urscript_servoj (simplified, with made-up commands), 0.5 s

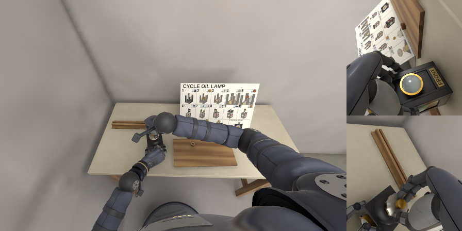R joints 43 23 -66 113 21 -84 51, 471 0 158, 0 -1 -100, 93 36 0, 20, tips 15 29 124, 24 65 126, 6 64 125, -9 41 63, -21 39 58. L joints -13 12 -31 110 24 -25 -95, 437 3 73, 89 -3 -45, 4 100 0, 44, tips 14 -7 124, 14 -88 126, 6 -45 63, -10 -43 56, -22 -41 51. Torso joints 842. Camera 124 -17 707, 61 -14 -78, -22 -97 0
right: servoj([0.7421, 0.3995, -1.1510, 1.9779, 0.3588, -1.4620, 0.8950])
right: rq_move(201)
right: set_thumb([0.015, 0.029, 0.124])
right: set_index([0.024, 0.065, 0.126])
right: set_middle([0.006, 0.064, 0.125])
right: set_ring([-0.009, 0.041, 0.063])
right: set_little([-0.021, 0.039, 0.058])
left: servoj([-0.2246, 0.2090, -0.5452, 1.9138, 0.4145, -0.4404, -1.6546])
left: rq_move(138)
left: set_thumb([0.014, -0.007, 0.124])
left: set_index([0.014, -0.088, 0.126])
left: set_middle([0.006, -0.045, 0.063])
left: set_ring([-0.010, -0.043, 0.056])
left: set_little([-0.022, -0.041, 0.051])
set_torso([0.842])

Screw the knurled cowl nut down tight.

right: servoj([0.7818, 0.4785, -1.1522, 1.9645, 0.5551, -1.2626, 0.6205])
right: rq_move(255)
right: set_thumb([0.016, 0.042, 0.122])
right: set_index([0.023, 0.055, 0.124])
right: set_middle([0.006, 0.057, 0.123])
right: set_ring([-0.010, 0.041, 0.064])
right: set_little([-0.021, 0.039, 0.059])
left: servoj([-0.2250, 0.2083, -0.5450, 1.9127, 0.4136, -0.4398, -1.6545])
left: rq_move(178)
left: set_thumb([0.016, -0.028, 0.122])
left: set_index([0.017, -0.067, 0.124])
left: set_ring([-0.011, -0.042, 0.056])
left: set_little([-0.021, -0.041, 0.051])
